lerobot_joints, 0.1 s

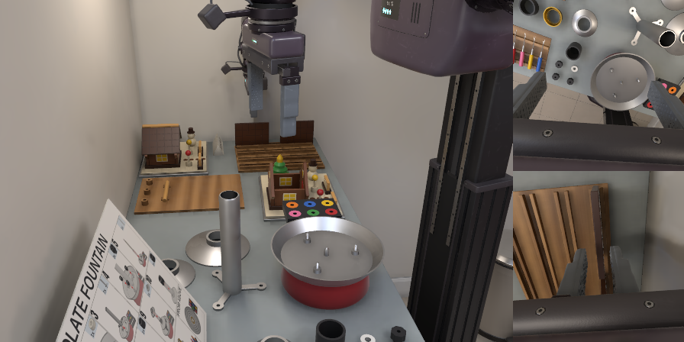R joints 75 103 -120 82 -45 10 86, 192 -649 133, 0 0 -100, -26 -97 0, 24. L joints 130 35 -124 106 -73 29 156, 473 170 427, 0 0 -100, 0 -100 0, 110. Torso joints 867. Base. Camera 741 804 665, -32 -84 -43, -93 36 0
{"right_j1.pos": 74.7, "right_j2.pos": 103.4, "right_j3.pos": -120.3, "right_j4.pos": 81.7, "right_j5.pos": -45.2, "right_j6.pos": 9.5, "right_j7.pos": 86.3, "right_grip.pos": 22, "left_j1.pos": 130.4, "left_j2.pos": 34.6, "left_j3.pos": -123.5, "left_j4.pos": 105.7, "left_j5.pos": -73.1, "left_j6.pos": 28.8, "left_j7.pos": 155.7, "left_grip.pos": 100, "t1.pos": 866.5, "forward.pos": 0.0, "left.pos": 0.0, "turn_left.pos": 0.0}

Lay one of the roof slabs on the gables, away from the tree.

{"right_j1.pos": 74.4, "right_j2.pos": 102.1, "right_j3.pos": -121.5, "right_j4.pos": 80.8, "right_j5.pos": -43.8, "right_j6.pos": 10.0, "right_j7.pos": 87.1, "right_grip.pos": 22, "left_j1.pos": 130.4, "left_j2.pos": 34.5, "left_j3.pos": -123.5, "left_j4.pos": 105.6, "left_j5.pos": -73.1, "left_j6.pos": 28.9, "left_j7.pos": 155.7, "left_grip.pos": 100, "t1.pos": 866.5, "forward.pos": 0.2, "left.pos": 0.0, "turn_left.pos": 0.0}
